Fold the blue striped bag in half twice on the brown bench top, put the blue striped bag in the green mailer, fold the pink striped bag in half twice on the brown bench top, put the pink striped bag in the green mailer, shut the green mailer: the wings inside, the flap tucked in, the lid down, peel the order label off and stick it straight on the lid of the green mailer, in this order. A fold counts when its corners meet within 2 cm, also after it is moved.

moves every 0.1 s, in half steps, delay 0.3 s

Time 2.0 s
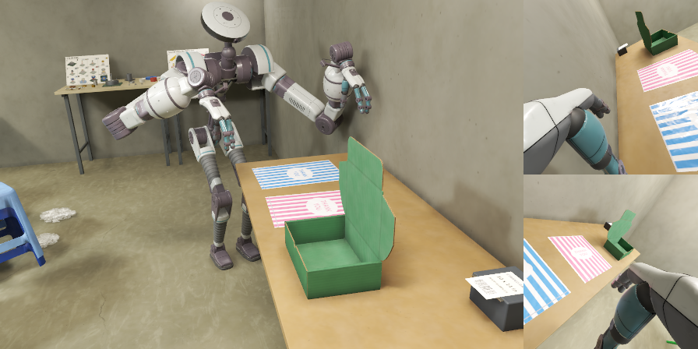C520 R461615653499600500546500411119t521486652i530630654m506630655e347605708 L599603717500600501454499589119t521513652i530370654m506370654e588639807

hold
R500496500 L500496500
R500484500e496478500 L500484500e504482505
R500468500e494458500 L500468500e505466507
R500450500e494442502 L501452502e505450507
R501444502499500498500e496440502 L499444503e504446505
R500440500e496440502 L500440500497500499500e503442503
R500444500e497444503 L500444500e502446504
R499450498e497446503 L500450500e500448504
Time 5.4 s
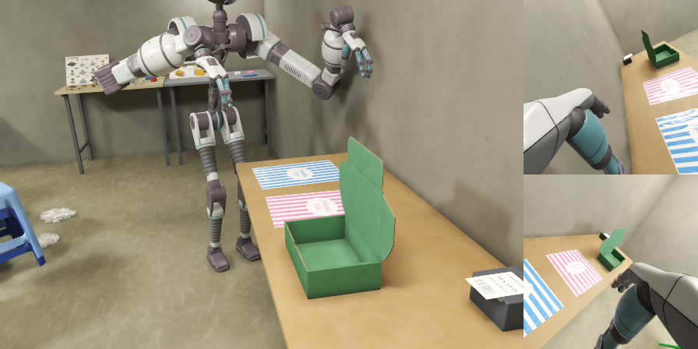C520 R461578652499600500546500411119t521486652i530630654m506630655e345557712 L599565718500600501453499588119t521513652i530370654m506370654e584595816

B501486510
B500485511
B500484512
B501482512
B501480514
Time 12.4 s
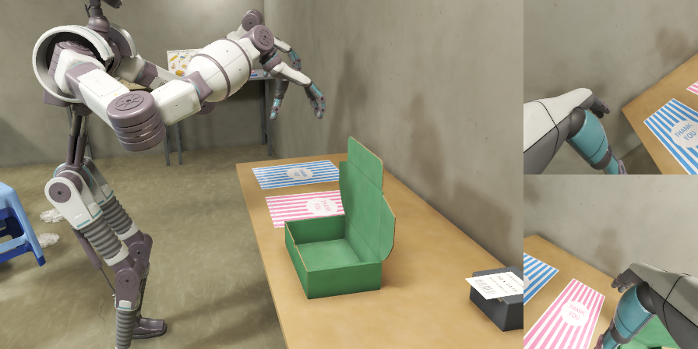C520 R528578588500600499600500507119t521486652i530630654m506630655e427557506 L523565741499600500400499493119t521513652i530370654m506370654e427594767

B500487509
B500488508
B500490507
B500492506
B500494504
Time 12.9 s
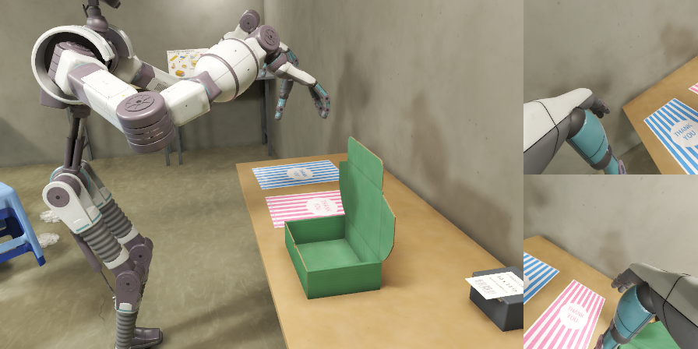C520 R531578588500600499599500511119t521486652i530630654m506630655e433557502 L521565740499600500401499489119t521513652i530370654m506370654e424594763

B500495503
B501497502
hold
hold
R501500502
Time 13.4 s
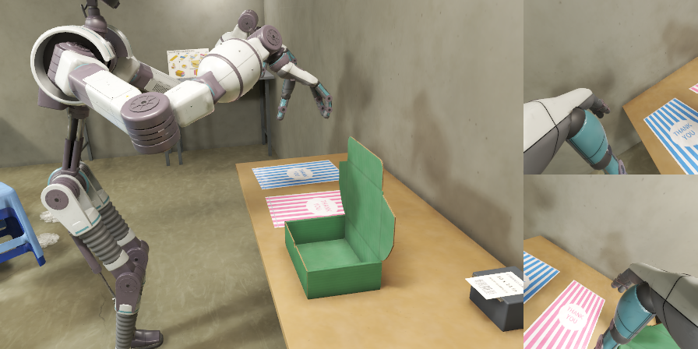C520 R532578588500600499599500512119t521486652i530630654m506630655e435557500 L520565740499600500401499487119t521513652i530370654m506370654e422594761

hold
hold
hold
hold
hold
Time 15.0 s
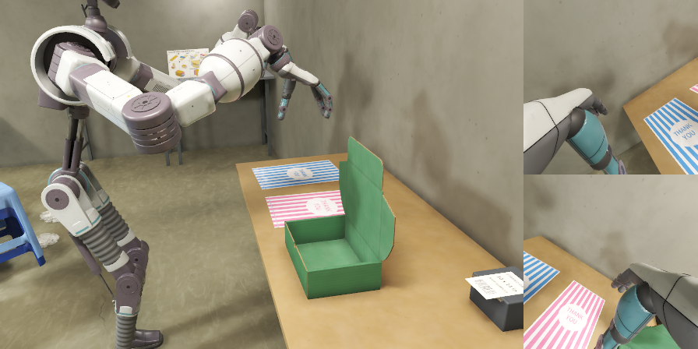C520 R532578588500600499599500512119t521486652i530630654m506630655e436557500 L520565740499600500401499487086t521514652i522371653m508445599e423594761

Ri499500500m500495500
Ri496500500m500471496
Ri494500499m501438475
Ri493500499m502436452
Rm502457447
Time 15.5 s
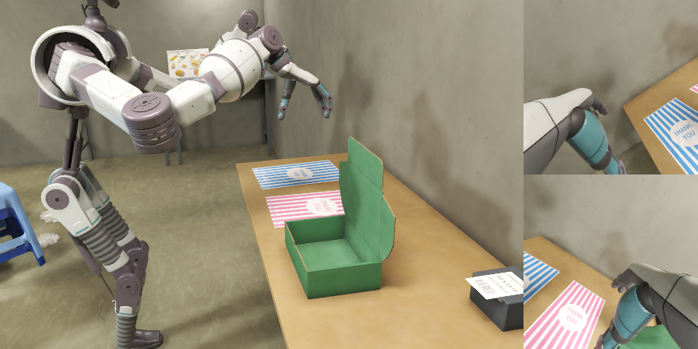C520 R532578588500600499599500512119t521486652i529629654m506622654e436557500 L520565740499600500401499487085t521514652i522371653m509446593e423594761

Rm502482466
Rm501495487
Rm501498493
hold
hold
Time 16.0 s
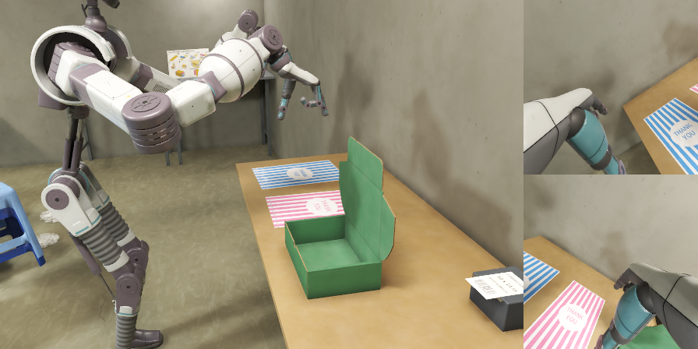C520 R532578588500600499599500512086t521486652i522629653m508555598e436557500 L520565740499600500401499487085t521514652i522371653m509446593e423594761

hold
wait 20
R499504507503500501500
R498508516508502503500
R495514526513502505500
R493518535518504508500e502508506
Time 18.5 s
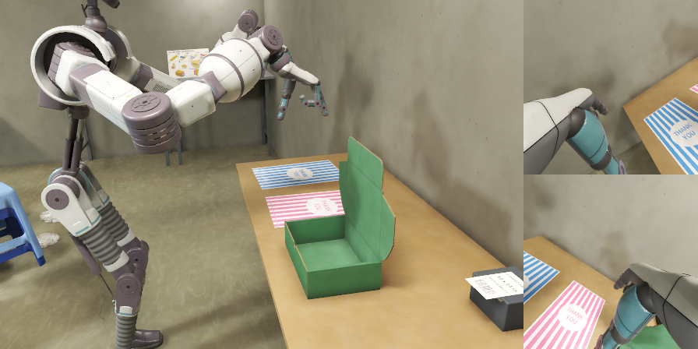C520 R532578588500600500599500512086t521486652i522629653m509555593e436557500 L520565740499600500401499487085t521514652i522371653m509446593e423594761

R489524548522504511500e502510506
R487528557527506513500e506514508
R484530565533508517500e505520511
R482530572538510519500e505524511
R479526580542512524500e505524513
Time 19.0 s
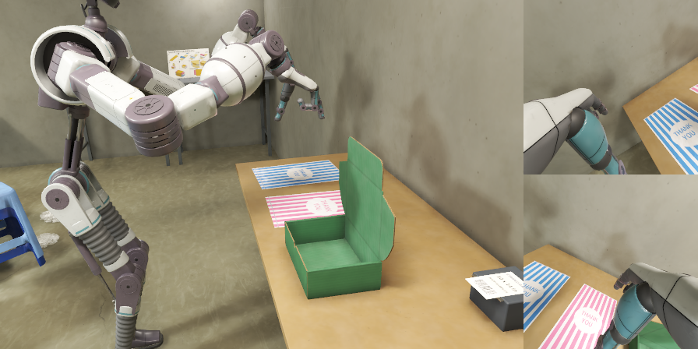C520 R530582597494599514599505510086t521486652i522629653m509555593e436559502 L520565740499600500401499487085t521514652i522371653m509446593e422594761

R473532587545514529500e504530516
R471528592549516534500e503534518
R470522595552518537500e503536518
R467522598555522544500e502540521
R469514597555526551500e503542523
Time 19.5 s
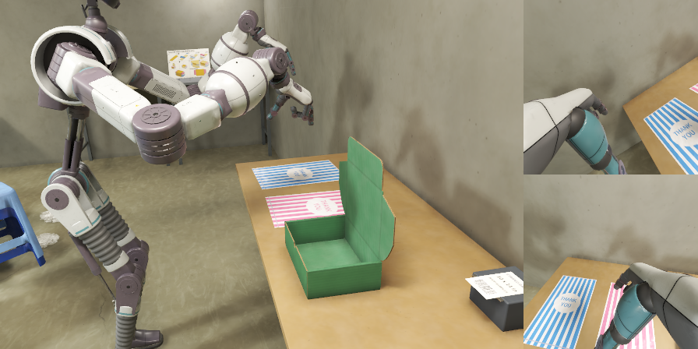C520 R524589619478585547597523504086t521486652i522630653m509555593e438565505 L520565740499600500401499487085t521514652i522371653m509446593e423595761

R471506597556528557500e502542525
R473508593557530565500e500548526
R478504589559532571500e496550528
R486500581558534578500e494552526
R491502573558534582500e493554529
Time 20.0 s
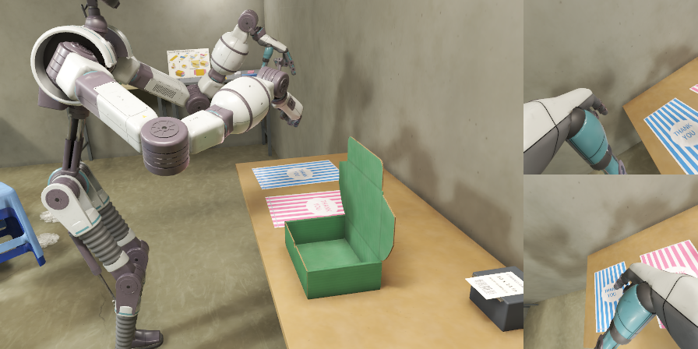C520 R515591645465540584580560504086t521486652i522630653m509555593e439575511 L520565740499600500401499487085t521514652i522371653m509446593e423594761

R499506565556534589500e489556531
R508510557555534596500e487556531
R520512548555536603500e486556534
R537508532558538604500e484554530
R563486511562542598500e487542525
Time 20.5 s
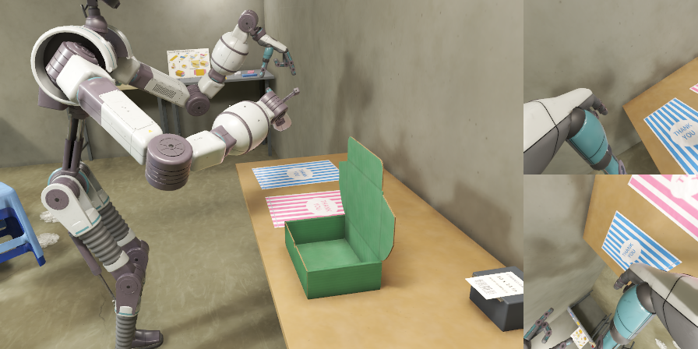C520 R515588666494469595518593531086t521486652i522629653m509555593e437590520 L520565740500600500401500487085t521514652i522371653m509446593e423594761

R583470485563544591500e491530519
R592476466562546587500e492524516
R593498453560544588500e491524515
R588520446560544588500
R577544445559544590500
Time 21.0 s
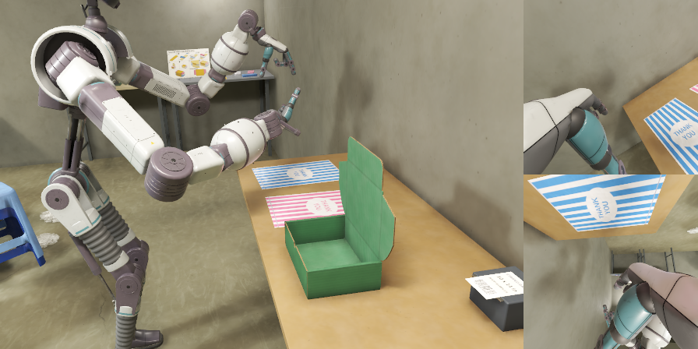C520 R531585668556449565471561573086t521486652i522629653m509555593e435599525 L520565740499600500401499487085t521514652i522371653m509446593e423594761

R564564445557542591500
R551580446557542591500
R534598451554542590500
R515602463550540585500
R502588480545538579500
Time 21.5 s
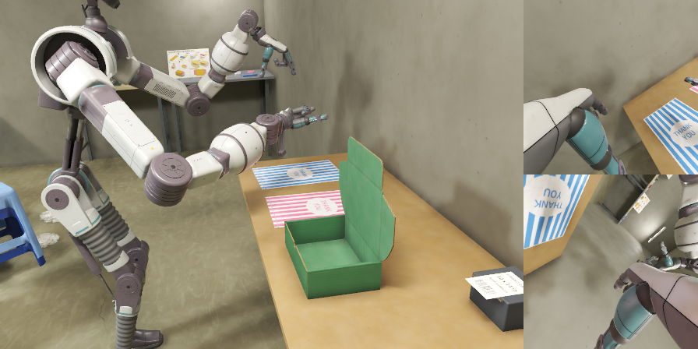C520 R553596652598493517483494598086t521486652i522629653m509555593e433604529 L520565740499600500401499487085t521514652i522371653m509446593e423595761

R492566497541538568500e500528541
R486546512538538560500e505528548
R480538519535536553500e505526550
R474534521533536549500e505522550
R470532521531534548500e505522548
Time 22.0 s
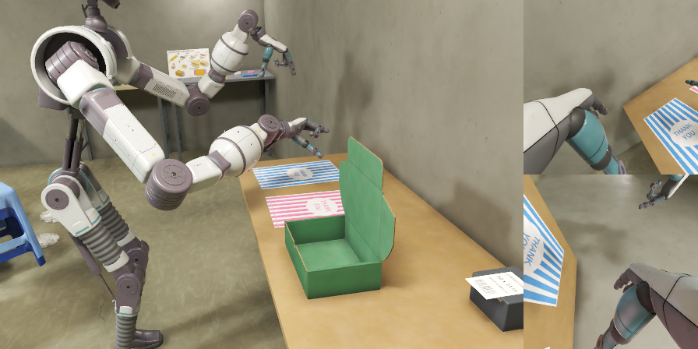C520 R554621645582557495534459585086t521486652i522629653m509555593e432610535 L520565740499600500401499487085t521514652i522371653m509446593e423594761

R466530523528532547500e506520545
R462530522525530544500e505518543
R460524523521530541500e504516542
R461520520520528537500e503514538
R461522520516526534500e502514536
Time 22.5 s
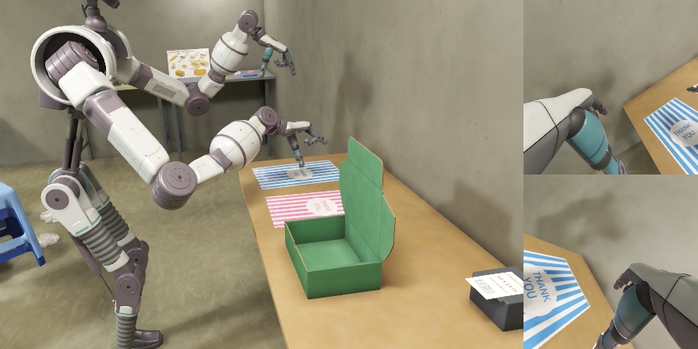C520 R544632651545589497576464554086t521486652i522629653m509555593e433617549 L520565740499600500401499487085t521514652i522371653m509446593e423595761

R463518520513522531500e503510533
R464512517511520528500e501508530
R465510514511518526500e501508528
R469508513507516523500e501506523
R475506513506514519500e504504520
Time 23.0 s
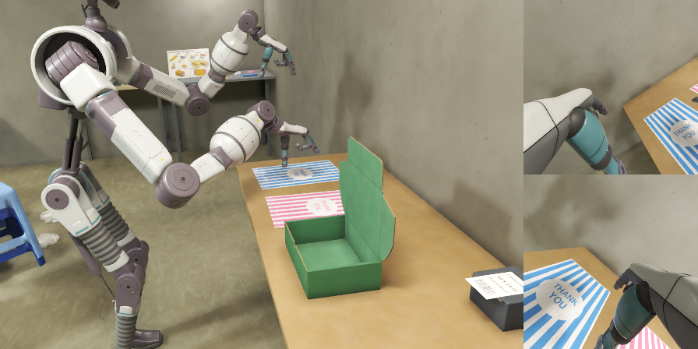C520 R533637656517598504593482531086t521486652i522629653m509555593e433620558 L520565740499600500401499487085t521514652i522371653m509446593e423594761

R479504511504512516500
R483504507503510514500
R487502505504506509500
hold
R496502502
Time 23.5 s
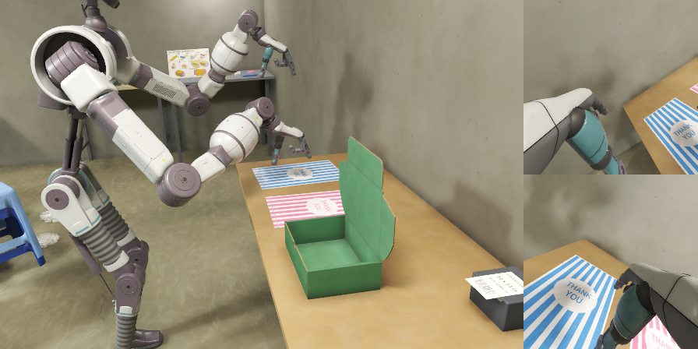C520 R526638659503600508598495520086t521486652i522629653m509555593e433622562 L520565740499600500401499487085t521514652i522371653m509446593e422595761

R500500500498500501500
hold
R500500500
hold
hold
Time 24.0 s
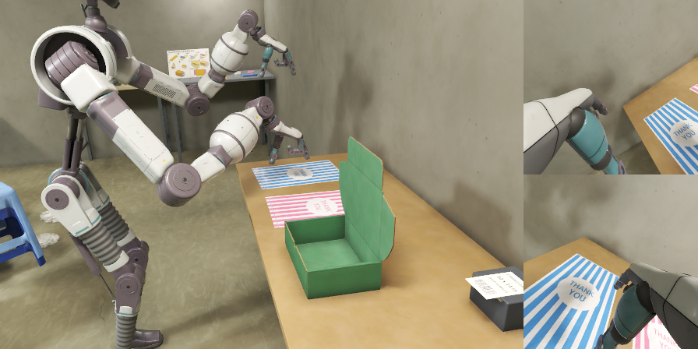C520 R525639660500600508598499518086t521486652i522629653m509555593e433622564 L520565740499600500401499487085t521514652i522371653m509446593e423594761

Rt500503501i500495502 L500514494500504500500t500497501i499505502e485500517
Rt500505501 L498532486499508498500t500495501e471504529
Rt500504501 L497558477500514496500t500496501e459524521
Ri500495501 L496576469500518494500i500504501e454546504
Rt500501500i500499500 L497590460500522494500t500499500i500501500
L497598456498522494500i500499500
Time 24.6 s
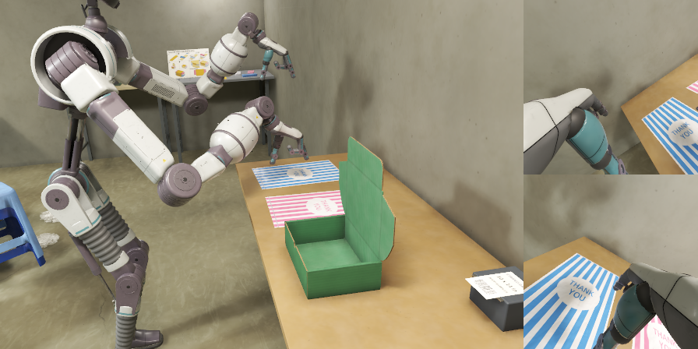C520 R525639660500600508598499518079t522491653i522625654m509555593e433622563 L520571737501600500400501492079t522509653i521375654m509446593e418596764

R500502500 L497602456498520494500
R500506500 L495602457498514494500i500499500
R500510500 L495600457498508494500
R500512500 L497600456497504497500
R500516500 L499600455496498500500
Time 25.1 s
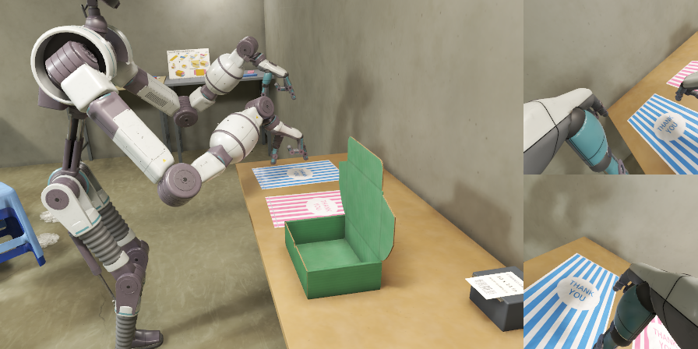C520 R525639660500600508598499518077t522492653i522624654m509555593e433622564 L519593728505600499400505508078t522508653i521375654m509446593e408608763

R500520500 L499600455496492502500
R500522500 L497602456494486502500
R500524500 L497602456494482502500
R500524500 L498600458494480502500
R500526500 L499598455495478504500
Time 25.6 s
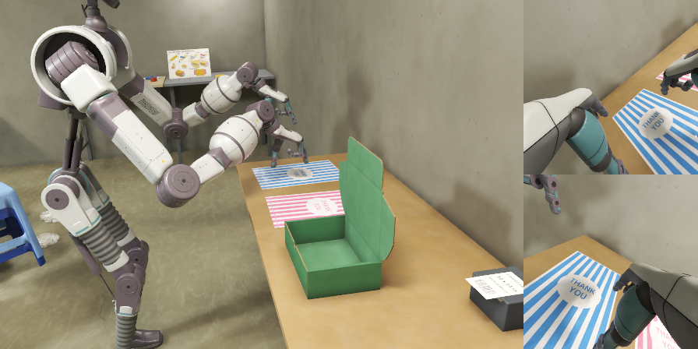C520 R525643660500600508598499518077t522492653i522624654m509555593e432623563 L518618716506600497400506507077t522508653i521375654m509446593e397620756

R500524500 L498596458495478504500
R500524500e493502494 L499588461497480503500
R500518500 L499566470499484503500
R500512500 L498544479498490501500
L499524492
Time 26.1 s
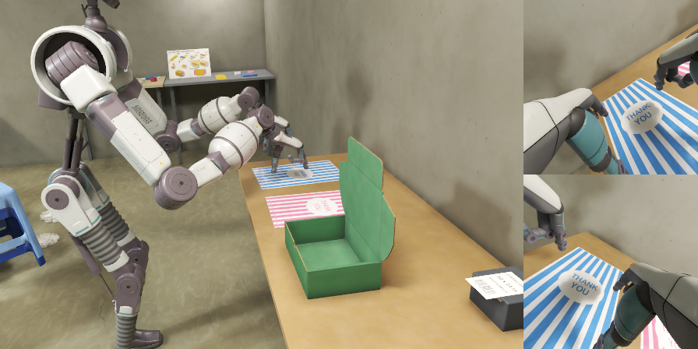C520 R525650660500600508598499518077t522492653i522624654m509555593e429625563 L518645705503600492401502487077t522508653i521375654m509446593e389633741

L499508498500498500500
R500500500
hold
hold
hold
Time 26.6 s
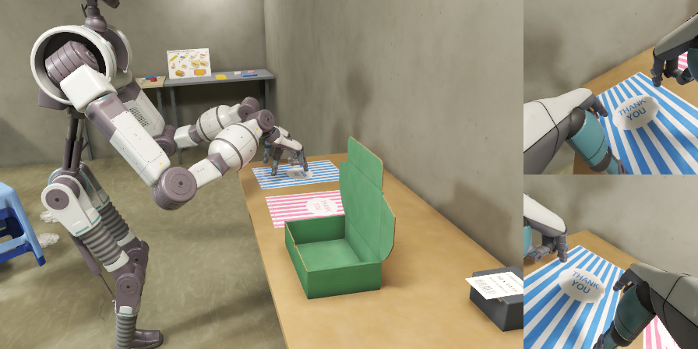C520 R525651660500600508598498518077t522492653i522624654m509555593e429625563 L517651702503600492402501482077t522508653i521375654m509446593e387635737

R499510503 L501512502
R499522503 L500526504
R499532503 L498536505
R501532502 L496536506
R500530504 L498534505
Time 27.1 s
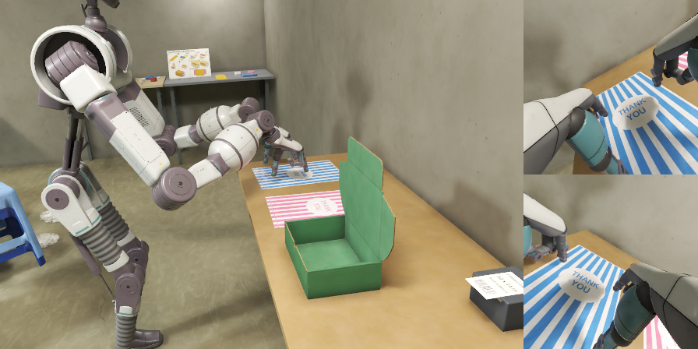C520 R525653660500600508598499518077t522492653i522624654m509555593e428626563 L517653702503600492402501482077t522508653i521375654m509446593e386636737

R500528504 L498532505
R501518502 L499518503
hold
hold
Lt499500500
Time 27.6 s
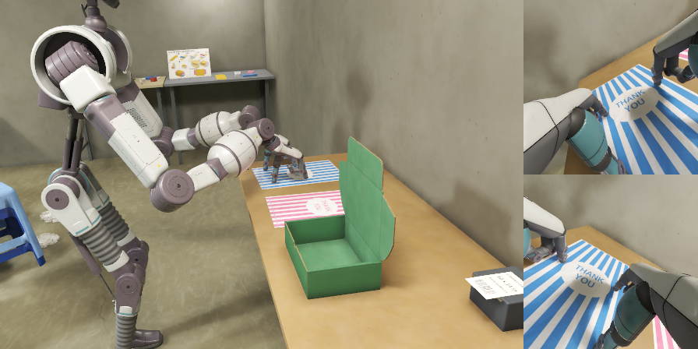C520 R525660661500600508598499518077t522492653i522624654m509555593e426627564 L517660704502600492402501482078t522509653i521375654m509446593e384637737

hold
R500500500
R500504500
hold
Lt498500500
hold
Rt499500500
hold
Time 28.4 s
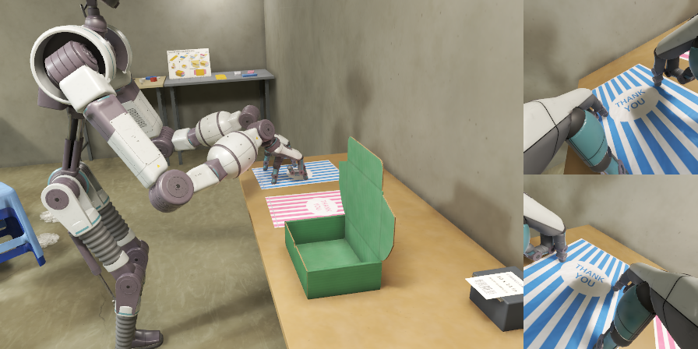C520 R525661661499600508598499518078t522491653i522624654m509555593e426627564 L517660703502600492402500482078t521509653i521375654m509446593e384637737

R499504498 L497506499
R489504494 L489506494
R477504486502502499500 L477506486
R460504476 L460506476501502497500
R448504467499502498500e464512454 L448506469
R440504464499502498500 L442506465501504497500
R440504464 L442508465t501500500
R440504464500502500500 L444508465499504498500
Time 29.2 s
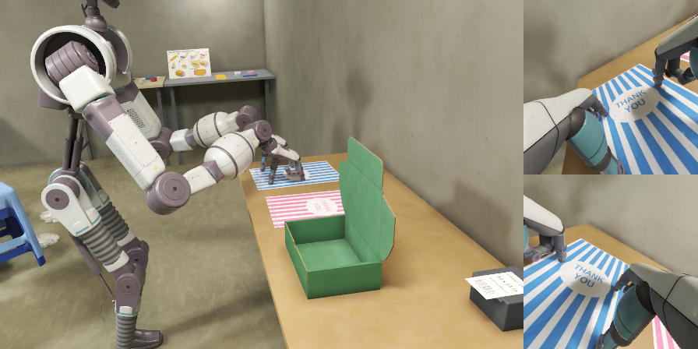C520 R519661657499600509599499517078t522491653i522624654m509555593e421629559 L511660700502600492401500483078t520509653i521375654m509446593e379639736

R442506465t498500500 L444508465
R451506470500502500500 L453508470
R463504478 L465504478t501499500
R480494489 L482496488
R494480496 L494484496
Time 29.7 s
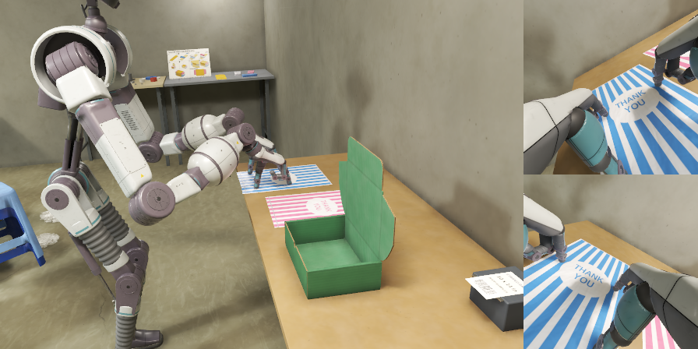C520 R506660649500600509599499515078t522491653i522624654m509555593e412632550 L499660693502600491401501485078t521509653i521375654m509446593e370641735

R500470500e514490497 L500472500t501499500
R500470500t501500500 L500470500t500500501
R498482501 L499480498500502500500t500501500
Lt500501500
L500500500
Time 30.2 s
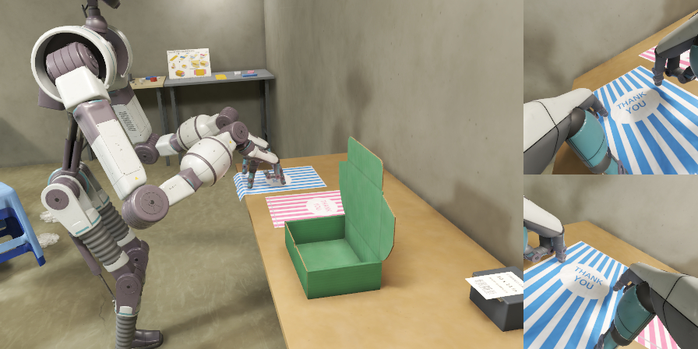C520 R501656646500600509599499514078t520491653i522624654m509555593e410631546 L494657690503600491401501485076t522508653i521375654m509446593e368642734

hold
hold
Le504490520
Le511478547
Le519466568
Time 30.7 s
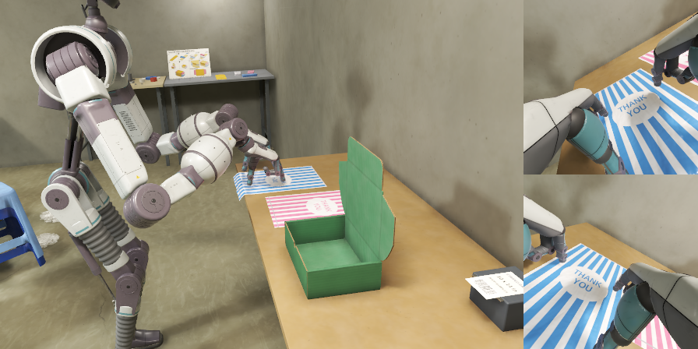C520 R501655647500600509599499514078t521491653i522624654m509555593e411631546 L494655689503600491401501486077t522508653i521375654m509446593e369642735

Le521462571
Le524460568
Le525458565
Le526456563
Le527452560
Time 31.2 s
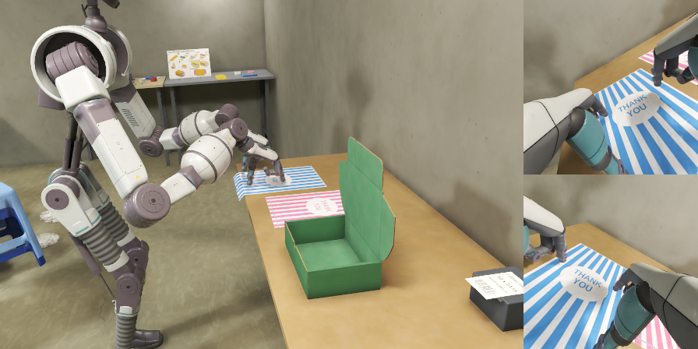C520 R501655647500600509599499514078t521491653i522624654m509555593e411631546 L494655689503600492401502486078t522509653i521375654m509446593e373634749

L500500500e527452556
Le528450551
Rt500502500i499499500 Lt500499500i500501500e526452548
R488498496500500494500t500505500i499494500 L487498501500500494500t500495500i500504500e503464540
R469498493500500485500t500508500i500491500 L467498498501500487500t500492500i500507500e467486531
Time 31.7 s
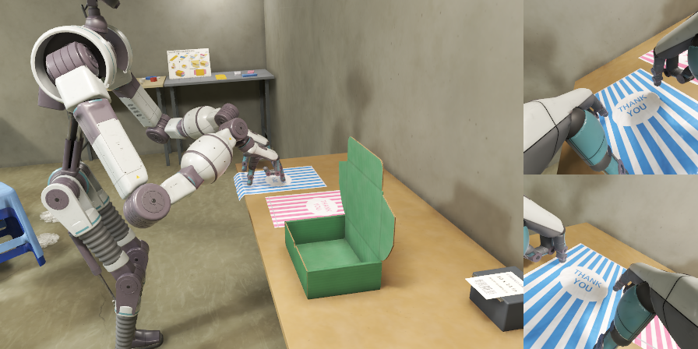C520 R501655647500600509599499514078t521491653i522624654m509555593e411631546 L494655690503600492401502486078t522509653i521375654m509446593e378625762

R445496488505500474500t500510500i500489500 L442496496501500476500t500490500i500509500e430504524
R429492486508500466500t500511500i500490500 L424490494503500466500t500489500i500510500e404510524
R418494484506500463500t500511500i500490500 L415492494504500462500t499489500i500511500e388510522
R418492484506500461500t500511500i500489500 L415492494505500459500t499489500i500511500e384506518
R423498486507500460500t500512500i500489500 L423498497505500459500t500489500i500511500
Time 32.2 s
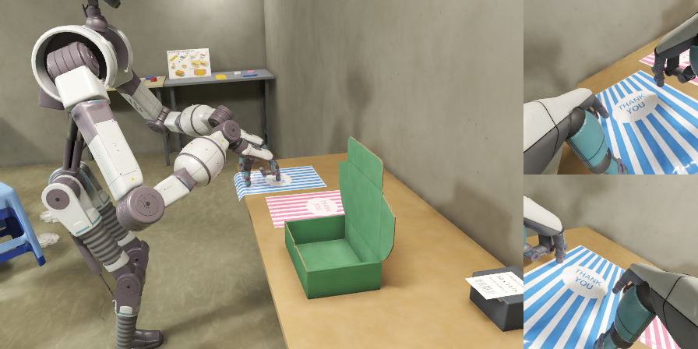C520 R496654645509599510598489514065t522499653i521615654m509555593e404632542 L489654689512599493402511486066t522501653i521383655m509446593e375618771

R431506485507498460500t500511500i500489500 L429504495503500460500t500490500i500511500
R443516489507498460500t500510500i500495500e386500469 L443514498503502460500t500490500i500510500
R459526491509498459500t500502500i500495500e393500481 L457524496503502460500t500493500i500505500
R470536495509498459500t500502500e395504498 L471536499503502460500t500498500i500504500e412516471
R476542495509496459500t500499500i500499500 L476542499501502461500t500498500e420520464
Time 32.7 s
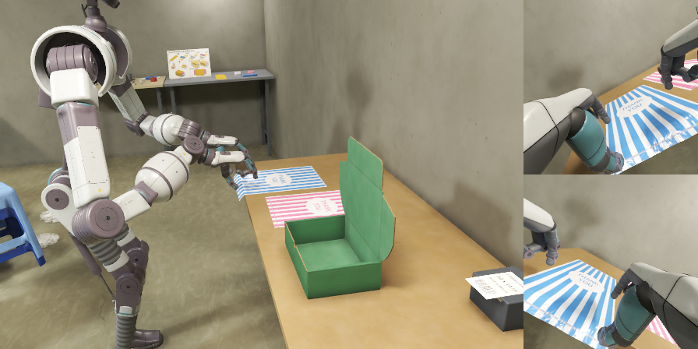C520 R477652641544588517588454513038t521518653i521597655m509555593e371634528 L469653688547588496412546487039t521483653i521402655m509446593e341620774

R479542496510496461500t500509499i501491499m500500498e414506516 L478544500503504460500t500498500i500506500e428520461
R479546496508496462500t500501500i500499500m499500500e447500507 L478544498503504460500t500501500i500501500e442520459
R481544497508496462500t500503500i500497500e478498500 L482542499503504460500t500499500i500501500
R488544496508496462500t500498500i500504500m500500501e504500498 L487544499501504461500i500498500
R503538501510496466500i500502500e528506504 L503540501503504464500
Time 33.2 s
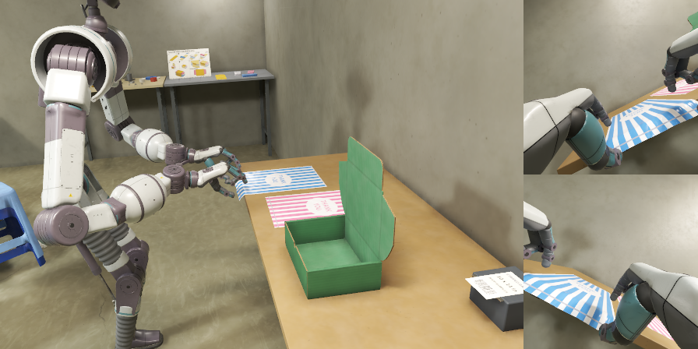C520 R470660640569567526567427510029t521523653i522590654m509555592e349635529 L463660687574567495432573491030t521478653i522408655m509446593e322624766

R526526505507498469500e546510511 L525526503502502469500
R540514507503498477500e550510516 L541512505502500478500
R542508507502498484500 L544508506500500485500
R529504503502500490500 L530504505501500491500
hold
